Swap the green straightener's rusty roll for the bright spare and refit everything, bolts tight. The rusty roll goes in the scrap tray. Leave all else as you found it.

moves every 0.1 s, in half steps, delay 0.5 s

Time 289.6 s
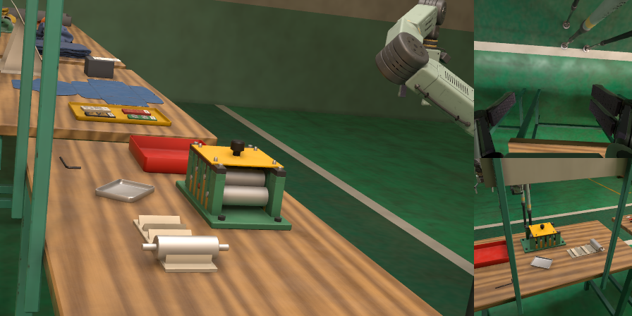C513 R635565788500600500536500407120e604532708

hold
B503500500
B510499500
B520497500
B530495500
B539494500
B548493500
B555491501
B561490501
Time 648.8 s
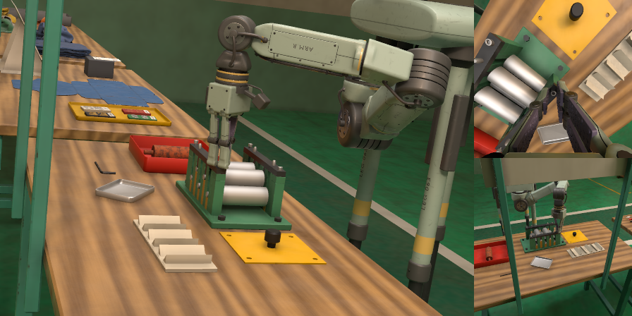C513 R506586631500600500430500429009e595536621

R498502499500620500500e500500500
R498502499500622500500e500500500
R498500499500622500500e497506498
R498500499500620500500e498502499
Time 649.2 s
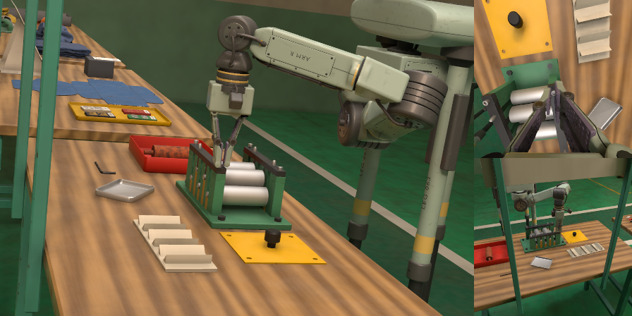C513 R506586631500600500400500508006e594545617

R498502499500622500500e500500500
R500500500500622500500e502496501
R500500500500622500500e500500500
R500500500500620500500e502496501
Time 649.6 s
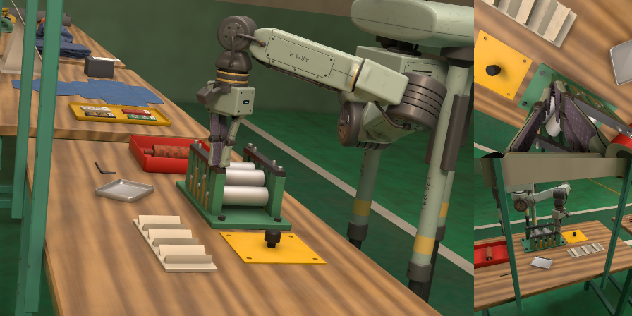C513 R506586631500600500441500581005e593546617

R499500502500622500500
R500500500500618500500e500500500
R500500500500622500500e500500500
R502500501500620500500e502490504
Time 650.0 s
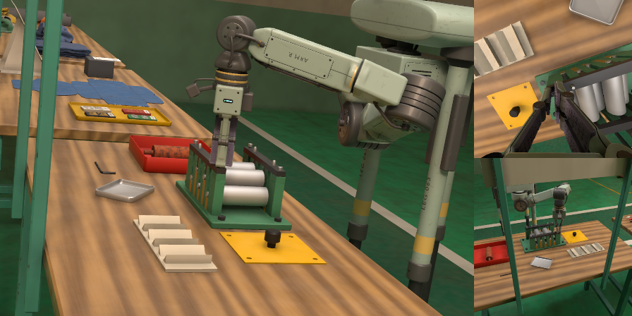C513 R506586631500600500524500597005e593545617

R502500501500622500500
R502500501500620500500e500500500
R502500501498618499500e500498500
R502500501498620499497e501490503
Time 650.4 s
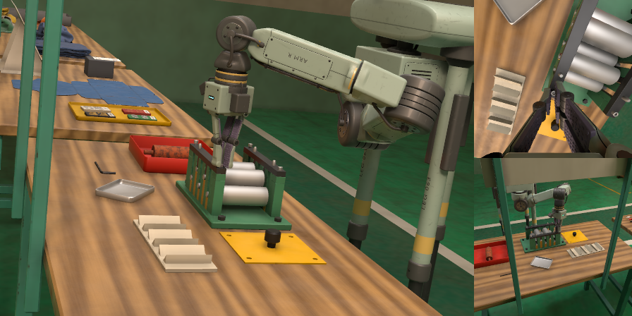C513 R506586631500600500590500544005e593546617

R500500500501620498500e500500500
R500502500501622498497
R503500499500614500500e496518495
R501500498500582500500e503494502
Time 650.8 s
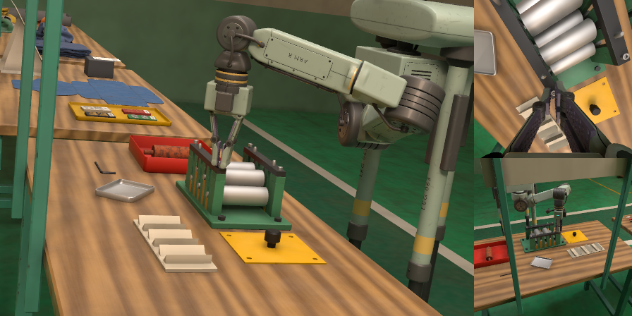C513 R506586631499600500591500458007e593546617

R501502498500552500508
R501502498498522499500
R500500500500508500500
hold
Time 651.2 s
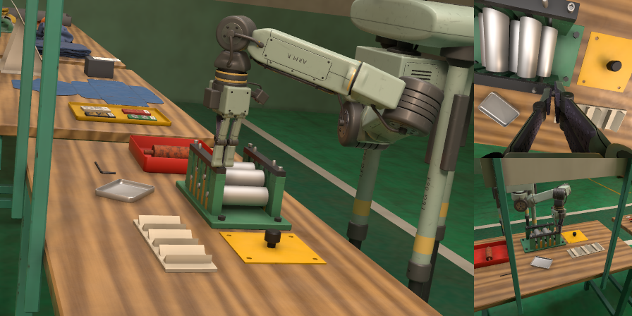C513 R506586632500600500529500404005e592548616

hold
hold
hold
hold
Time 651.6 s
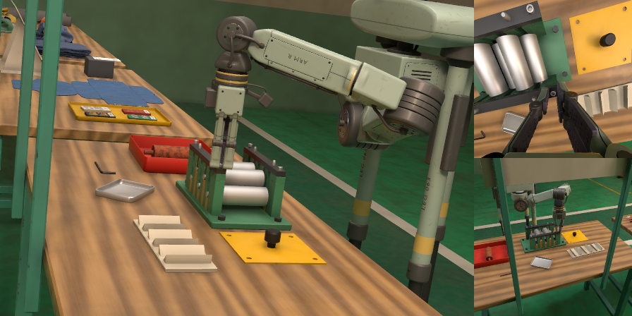C513 R506586631500600500505500400014e592547617

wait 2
R500492500500454500500e505474508
R499484502500406500500e510454515
R501480505498384499500e511444521
R505482512500384500500e512446523
R506480522500384500500e509456520
R510482534500384500500e509472512
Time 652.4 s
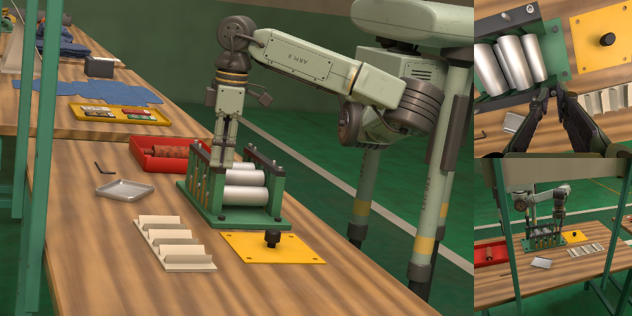C513 R506586632500600500508500400014e593545617

R512488542500388500500e505494503
R514492550500388500500e502508497
R517496554500392500500e503502499
R517498557500394500500e503496502
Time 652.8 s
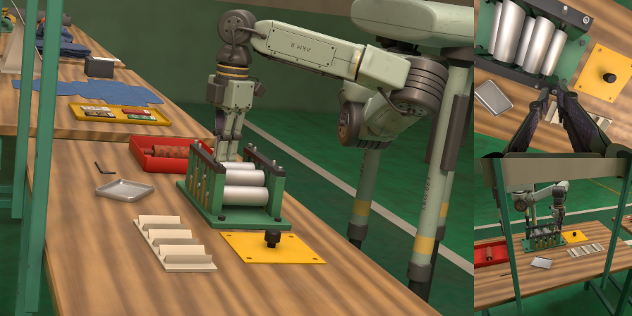C513 R506582633500600500579500439014e595534622

R518500560500392500500e498502499
R518500560502396501500e499498502
R517500561502394501500e500492504
R520500561500394500500e495492504
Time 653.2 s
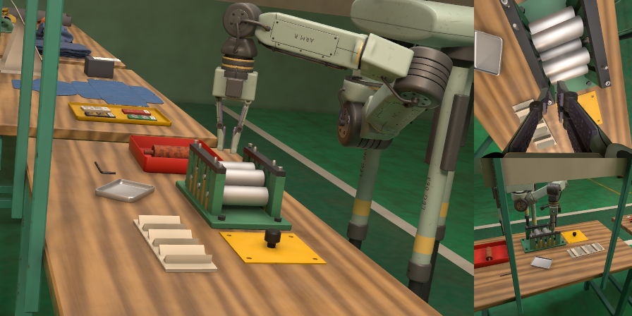C513 R509580643500600500599500514014e596534622

R520500561500394500500e488498500
R519500562502392501500e488498500
R518500560502396501500e483502497
R518502560503394499500e481496500
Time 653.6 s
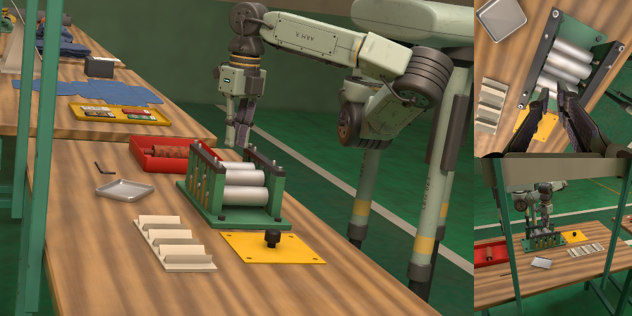C513 R513580655500600500561500579014e596532623

R516502556503394499500e485488505
R517502554500394500500e486484508
R518502552500394500500e482488508
R512508542502392501500e473510495
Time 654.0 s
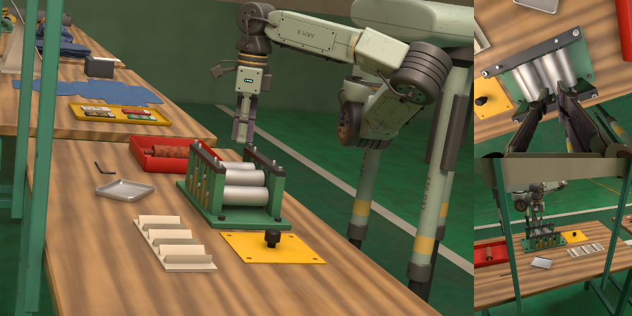C513 R517579668499600499489501599014e593532623

R509516528503386499500e467530485
R504522516503386499500e477524488
R503526511500386500500e496500500
R501518505500418500500e508486507
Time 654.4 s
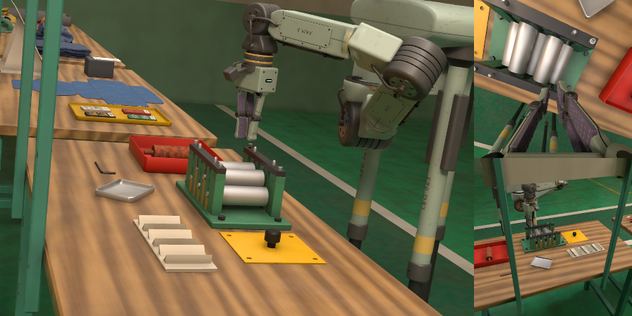C513 R520580680500600499424500564014e590529624

R500508500500462500500e507490504
hold
hold
hold
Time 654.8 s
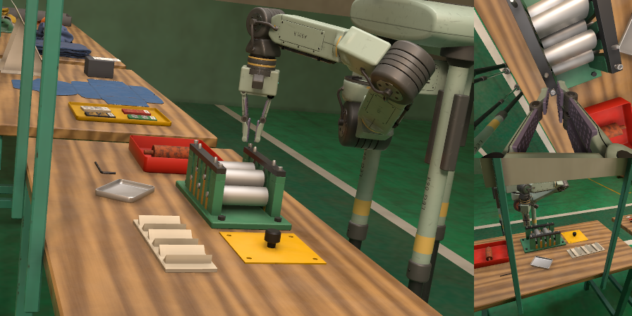C513 R522583686500600500401500488014e586532623

R500500500500548500493
R501500498500596500500
R501500498500620500500e452580471
R500500500500618500500e462560482
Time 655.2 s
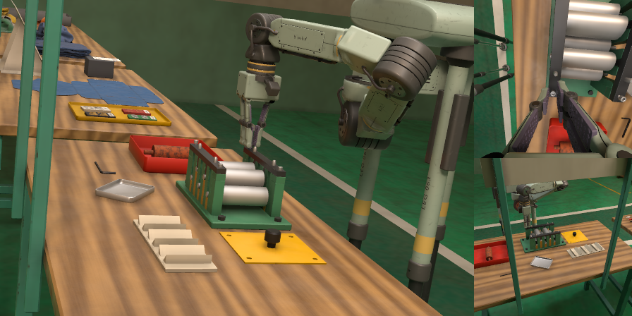C513 R522585686500600500408500462014e587531623

R498500499500616500500e482526494
R498502499500618500500e497506498
R498502499500616500500e497504498
R498502499500616500500e497502501
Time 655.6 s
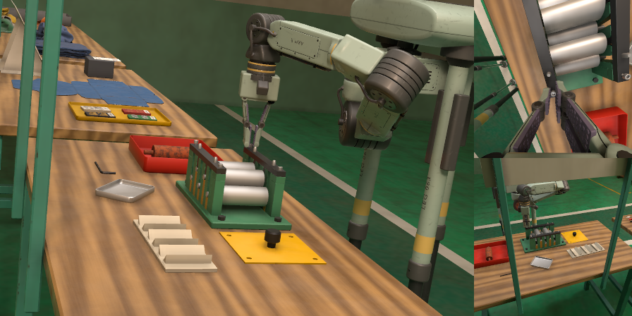C513 R522585686500600500401500517007e581541619

R498502499500618500500e502498501
R498502499500616500500e502496501
R498502499500620500500e502496501
R498502499500620500500e497506498
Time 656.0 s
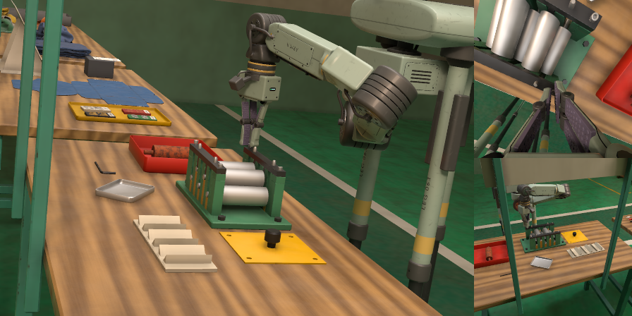C513 R522585686500600500448500585006e578545618

R498502499500618500500e496506500
R500502500499618502500e500500500
R500502500499616502500e503494502
R500502500500618500500e502492504
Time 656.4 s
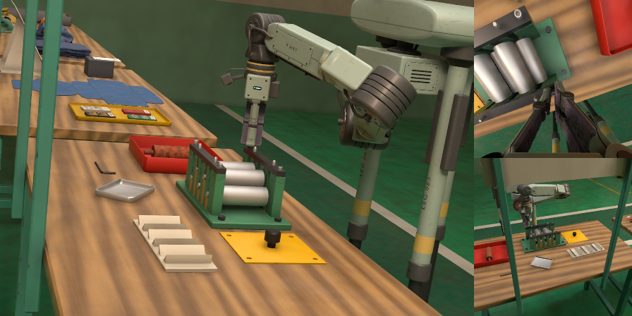C513 R522585686500600500531500595006e578544618

R500502500498618499500e496504500
R500502500500616500500e494508499
R501502498500618500500e500502500
R501502498500618500500e506494501
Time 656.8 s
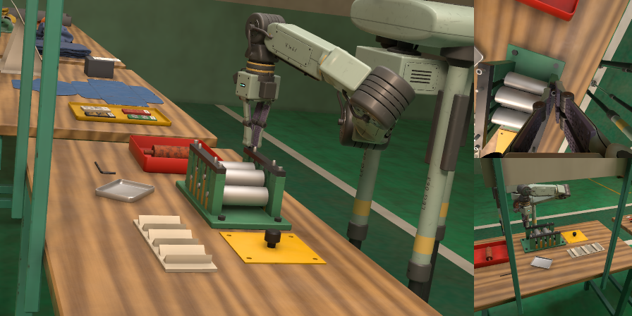C513 R522585686499600500592500539005e578545618

R501502498498620499500e503492502
R501502498498618499500e497500501
R501502498500618500500e497508498
R501502498500620500500e498506499
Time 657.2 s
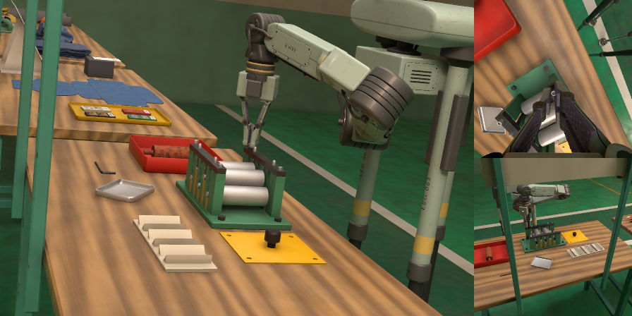C513 R522585686500600500590500456005e577545618

R501502498500618500500e498504499
R499502497498610499500e490516494
R499502497499582502500
R499502497499540502508
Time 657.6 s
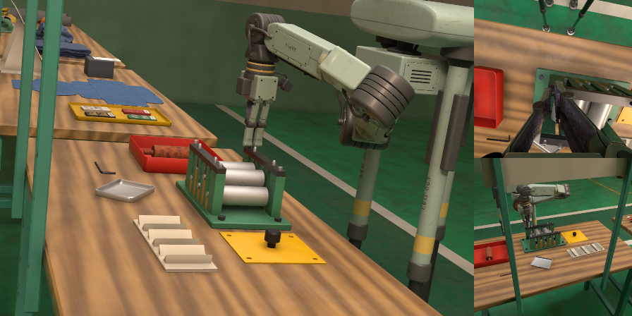C513 R522585687500600500524500403005e577545618

R499502497500474500500
R499502497498412499500e538440514
R498500499500382500500
R499498502500378500500
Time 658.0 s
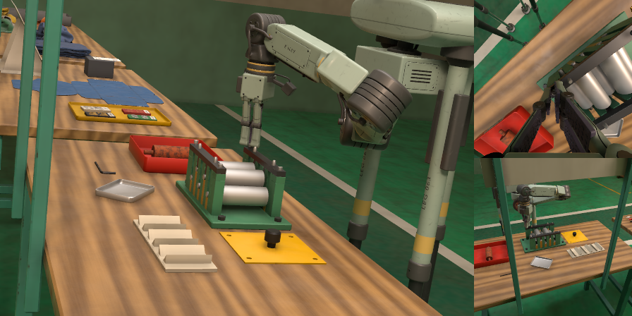C513 R522585687500600500451500413005e575548617

R500500500500376500500e521466512
R498500499500378500500e503498499
R498500499502376501500e499506497
R498500499500378500500e503500499
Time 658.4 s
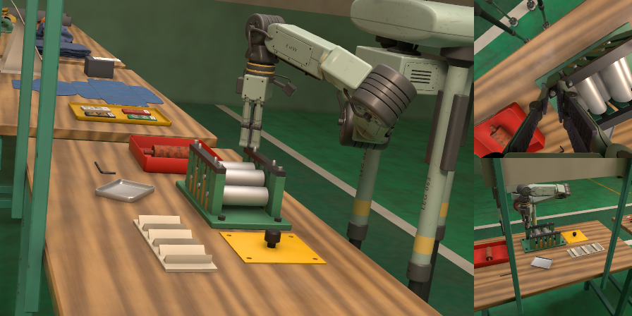C513 R522586686500600500495500400014e581540619

R500500500500378500500e502500501
R500500500500378500500e498504499
R501500498499378502500e499504497
R501500498499380502500e501502498
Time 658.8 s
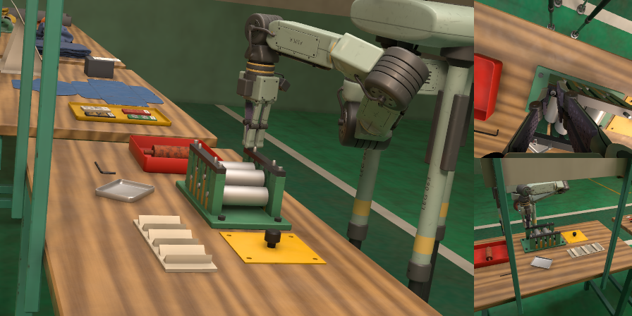C513 R522585686500600500575500434014e583536621

R501500498500376500500e502500501
R500500500500376500500e502498501
R500500500500376500500e502496501
R500500500500378500500e502496501
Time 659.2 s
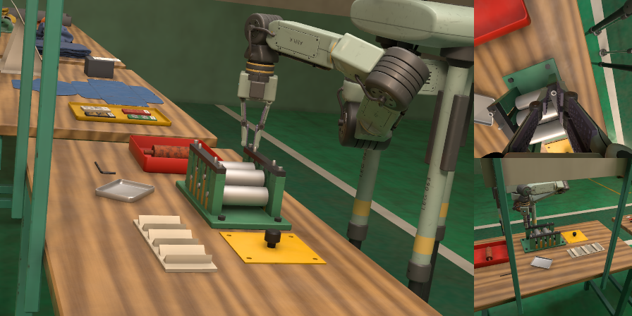C513 R522585686500600500599500516014e583536621

R501500498500378500500e506496501
R501500498500378500500e501504498
R502500501500376500500e498506496
R501500503500380500500e499502497
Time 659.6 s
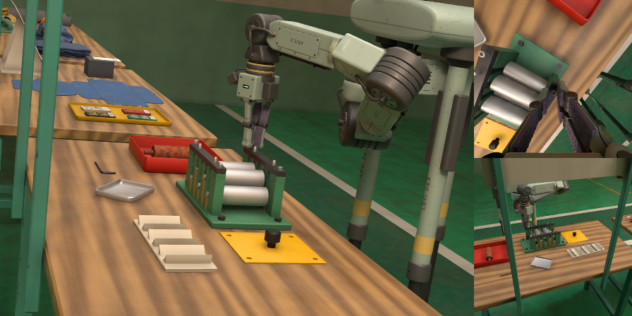C513 R522585686500600500549500587014e584535621

R501500503500378500500e500498500
R500500500500378500500e502498501
R500500500500380500500e507492504
R500500500500378500500e506490506
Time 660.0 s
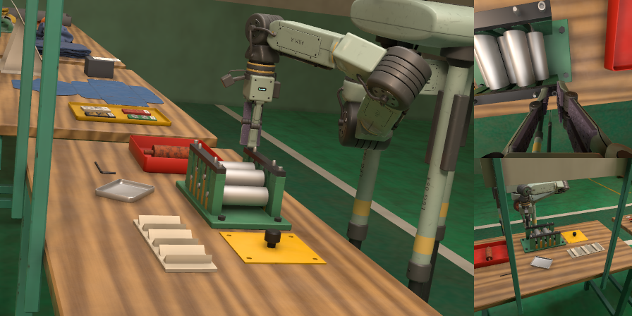C513 R522585686500600500462500593014e584536621

R502500501500376500500e517470515
R502500501500384500500e523460521
R500500500500428500500e515474514
R500500500500472500500
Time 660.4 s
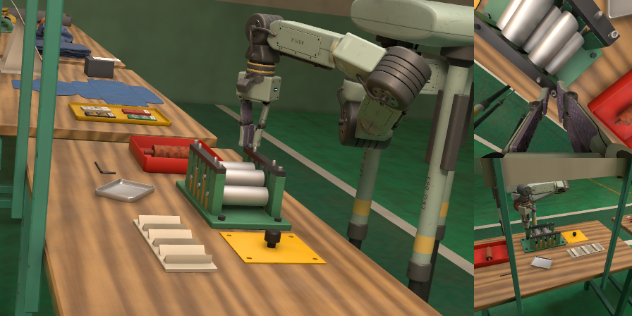C513 R522586686500600500405500530014e585535621

hold
R500500500
R500500500500510500493
R500500500500550500500
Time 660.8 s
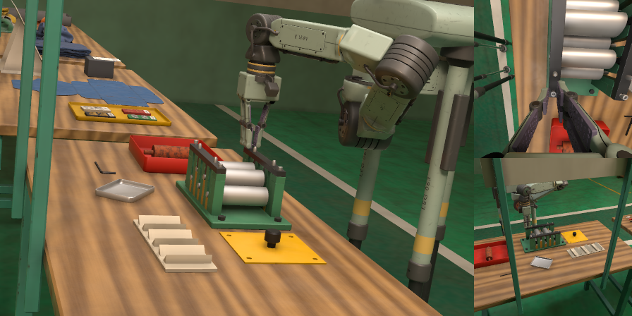C513 R522585686500600500410500456014e588529624

R500500500500592500500e462564470
R498500499500616500500
R500500500500618500500
R500500500500622500497e469548486
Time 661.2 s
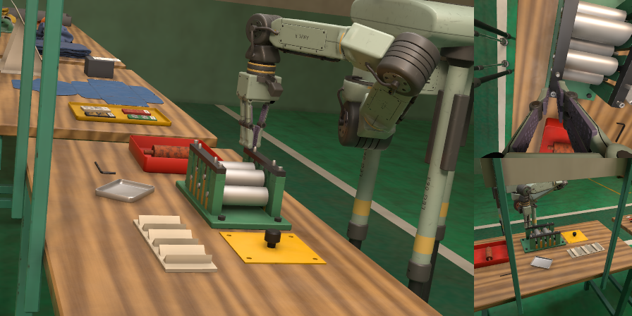C513 R522586686500600500410500456014e588529624

R500500500500620500500e489516496
R501500498500620500500e502498501
R501500498500620500500e504498500
R501500498500620500500e503496502
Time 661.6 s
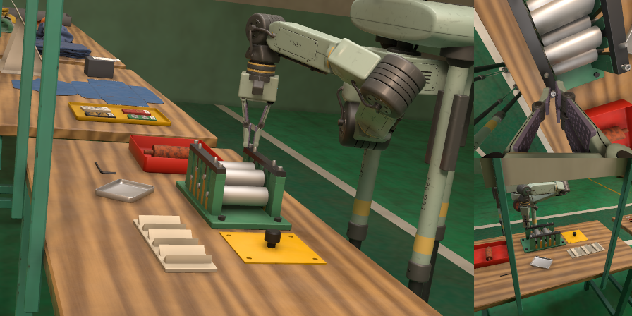C513 R522585686500600500404500529008e579543618

R501500498500620500500e495506501
R500500500500618500500e496506500
R498500499500618500500e499500502
R498500499498620499500e502492501
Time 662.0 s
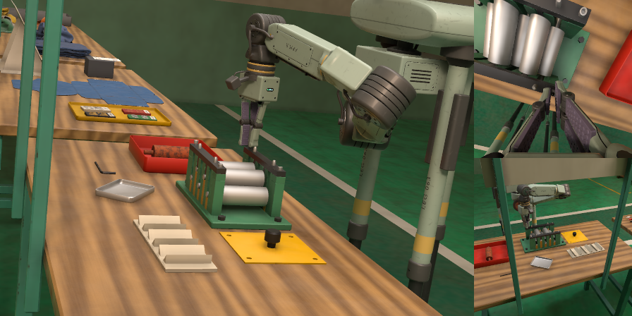C513 R522585686500600500460500592007e578545618

R500500500498622499500e501492503
R500500500500620500500e503494502
R500500500500620500500e496506500
R500500500498618499500e494504499
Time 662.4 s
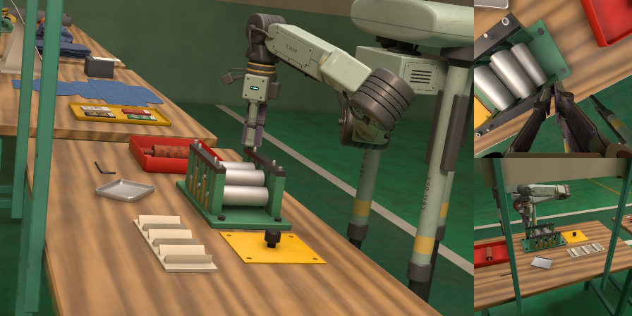C513 R522585686500600500544500590005e578545618

R500500500498622499500e497498501
R501500498500622500500e502494504
R501500498500620500500e506494501
R501500498498620499500e497504498
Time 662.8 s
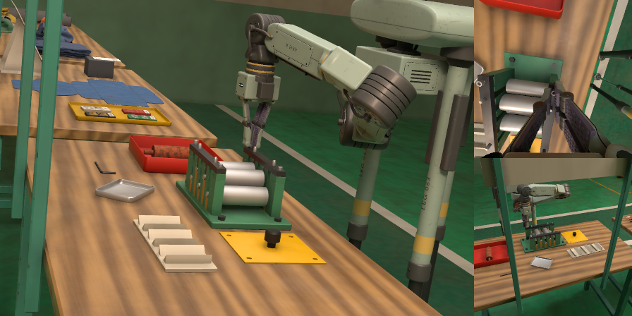C513 R522585686499600500597500524005e578545618

R501500498498618499500e492508498
R501500498500622500500e500502500
R501500498500620500500e506494501
R502500497500622500500e500502500
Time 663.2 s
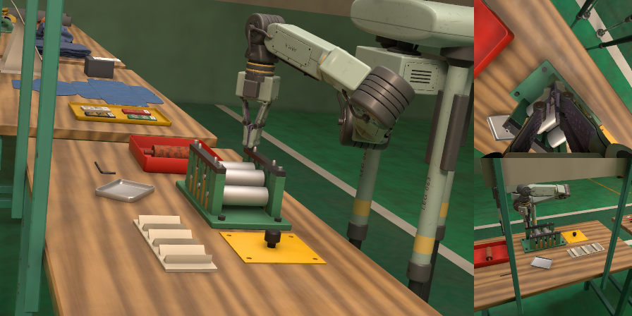C513 R522586686500600500580500440005e578545618

R502500497499614502500e492514498
R500500496499584502500e490518497
R499500497498540499508
R499500497498472499500
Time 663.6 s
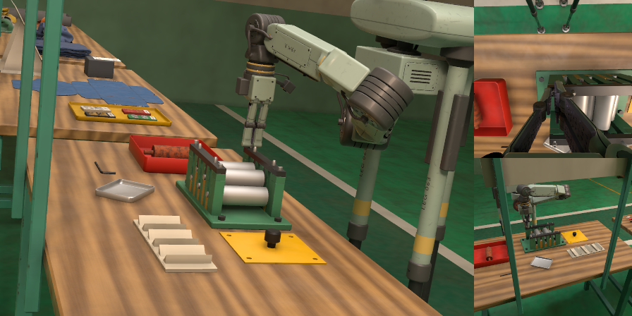C513 R522586687500600501506501400005e577545618

R498502499500412500500
R500500500499384502500e549424522
R500500500500376500500e541436522
R500500500500376500500e521468512
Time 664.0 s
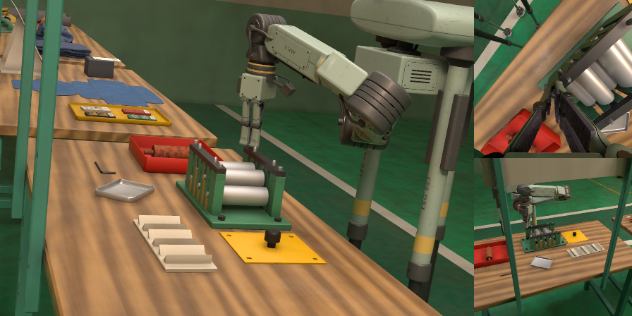C513 R522585686500600500449500414007e576548617

R498500499502380501500e500504500
R498500499500376500500e496510495
R498500499500378500500e497504498
R498500499499378502500e500498500
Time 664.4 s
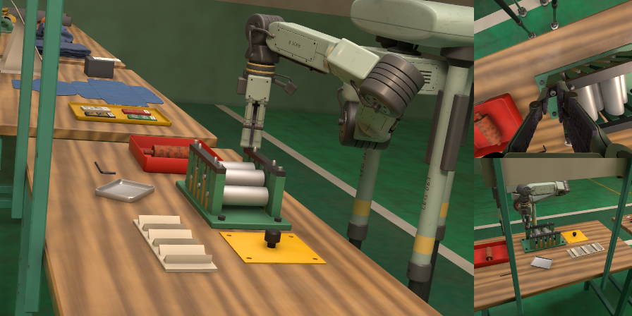C513 R522586686500600499521499402014e583535621

R500500500499376502500e503498499
R500500500500376500500e501502498
R501500498500378500500e501504498
R501500498500378500500e506496501
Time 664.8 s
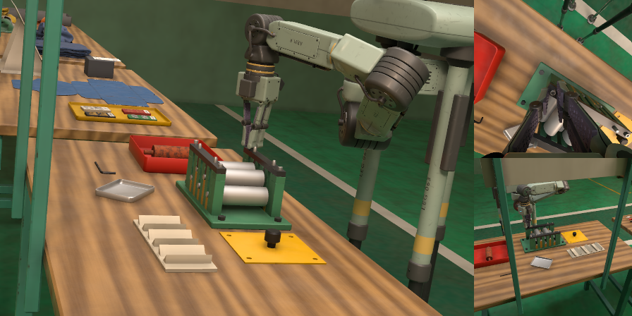C513 R522586686500600500588500453014e583536621

R500500500500378500500e510488503
R500500500500378500500e505492503
R501500498500378500500e503500499
R501500498500378500500e503502499
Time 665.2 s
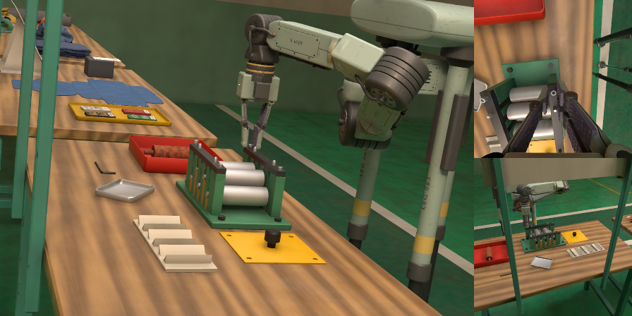C513 R522586686500600500591500541014e583536621

R502500501500378500500e501502498
R502500501500376500500e500502500
R502500501500378500500e500500500
R500500500500376500500e495508497
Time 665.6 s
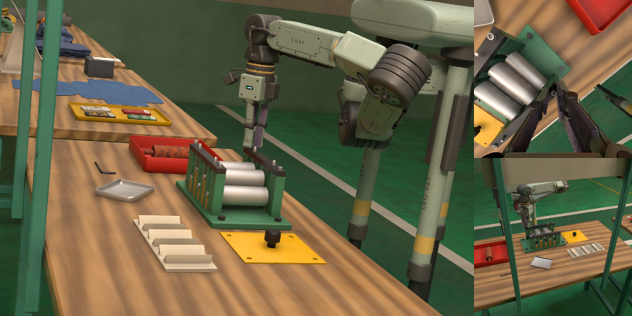C513 R522586686500600500526500597014e585534621

R500500500500378500500e495508497
R500500500500378500500e498504499
R501500503500378500500e506486506
R501500503500376500500e523456521
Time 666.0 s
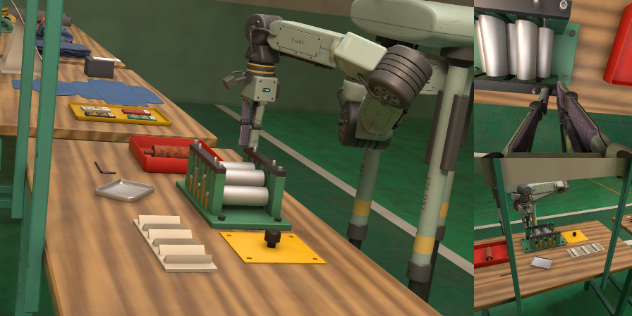C513 R522586686500600500441500581014e585535621

R500500500500386500500e519464518
R500500500500426500500e505490508
R500500500500472500500
hold
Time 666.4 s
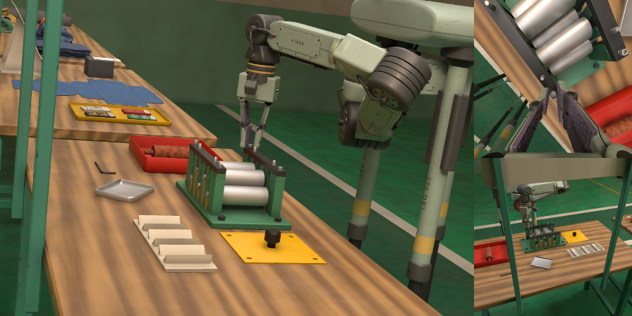C513 R522586686500600500400500505014e585535621

hold
R500500500500550500493
R498500499500598500500e459566471
R498500499500622500500
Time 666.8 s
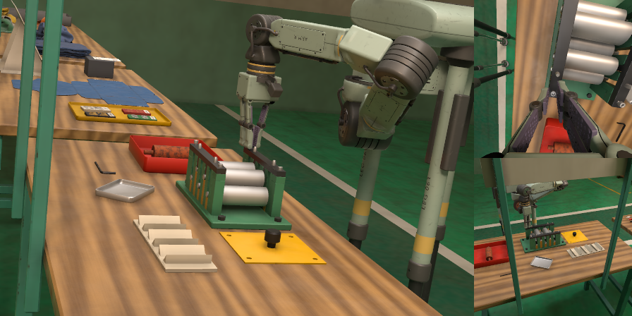C513 R522586686500600500412500452014e587530623

R500500500500620500500e463558480
R499500497500618500500e476538490
R499502497500620500500e489518496
R498502499500618500500e497500501
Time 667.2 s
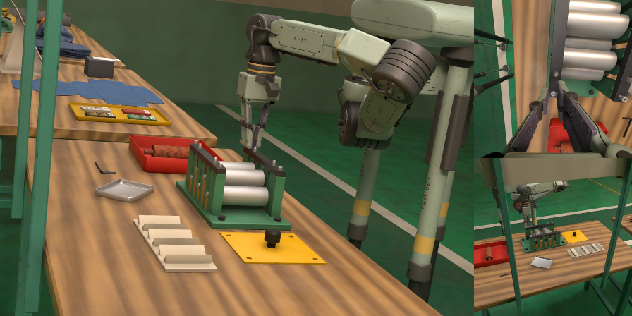C513 R522586686500600500401500484010e584536621

R498502499499620502500e505492503
R498502499499620502500e505494503
R498502499500620500500e503494502
R498502499500620500500e502496501
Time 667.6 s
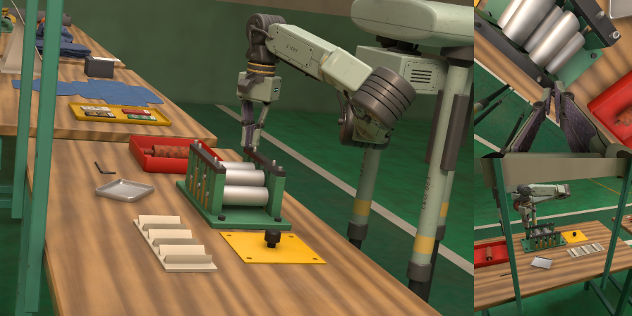C513 R522586686500600501425500566006e578546618

R498502499500622500500e493506500
R498502499500620500500e494508499
R500502500500620500500e500500500
R500502500500620500500e503494502
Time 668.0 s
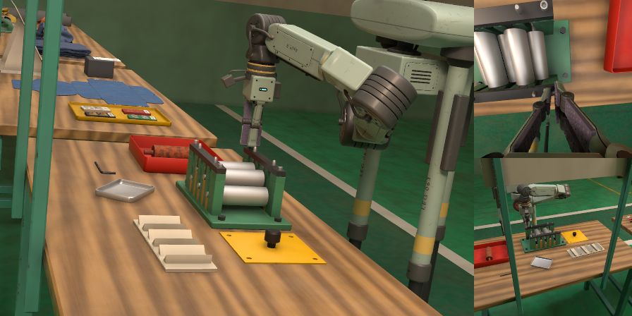C513 R522586686500600500502500600005e578545618

R500502500500620500500e503494502
R500502500500622500500e496506500
R500502500499622502500e494508499
R501502498500622500500e497502501
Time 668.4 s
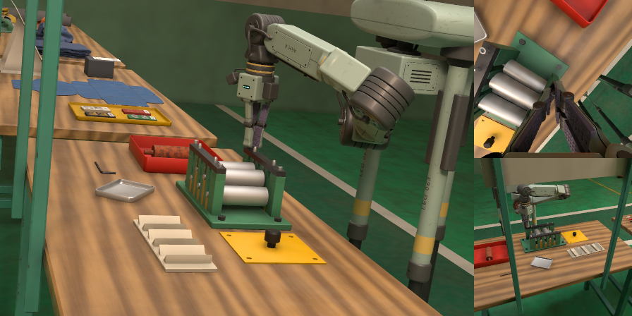C513 R522586686500600500578500562005e578545618

R501502498498622499500e502494501
R501502498498618499500e503492502
R501502498500622500500e506494501
R501502498500618500500e498506499
